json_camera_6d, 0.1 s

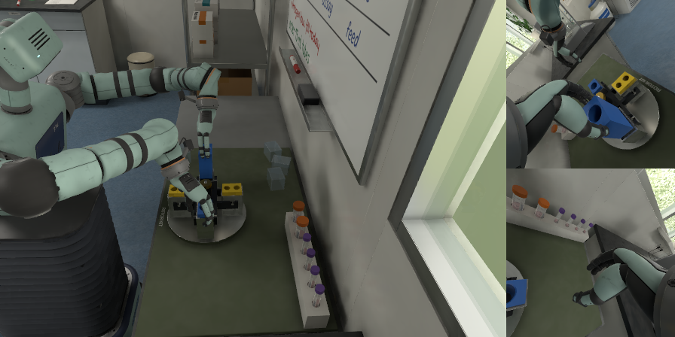R -130 110 835, -4 79 61, 75 42 -50, 47, tips 12 9 105, 18 69 105, 4 69 105. L -143 -59 1027, -3 79 61, -9 -61 79, 51, tips 12 -6 104, 17 -70 105, 3 -71 105. Base. Camera 801, 4 -79 -61
{"right": {"position": [-0.130, 0.110, 0.835], "rotation": [0.655, -0.442, 0.613, 0.754, 0.424, -0.501], "gripper": 0.047, "thumb": [0.012, 0.009, 0.105], "index": [0.018, 0.069, 0.105], "middle": [0.004, 0.069, 0.105]}, "left": {"position": [-0.143, -0.059, 1.027], "rotation": [-0.996, 0.026, -0.088, -0.086, -0.612, 0.786], "gripper": 0.051, "thumb": [0.012, -0.006, 0.104], "index": [0.017, -0.070, 0.105], "middle": [0.003, -0.071, 0.105]}, "base": [0.000, 0.000, 0.000]}

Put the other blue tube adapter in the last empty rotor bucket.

{"right": {"position": [-0.131, 0.110, 0.835], "rotation": [0.655, -0.442, 0.613, 0.754, 0.424, -0.501], "gripper": 0.048, "thumb": [0.012, 0.009, 0.105], "index": [0.018, 0.069, 0.105], "middle": [0.004, 0.069, 0.105]}, "left": {"position": [-0.143, -0.059, 1.027], "rotation": [-0.996, 0.026, -0.089, -0.086, -0.612, 0.786], "gripper": 0.036, "thumb": [0.014, -0.028, 0.102], "index": [0.017, -0.057, 0.105], "middle": [0.003, -0.062, 0.104]}, "base": [0.000, 0.000, 0.000]}
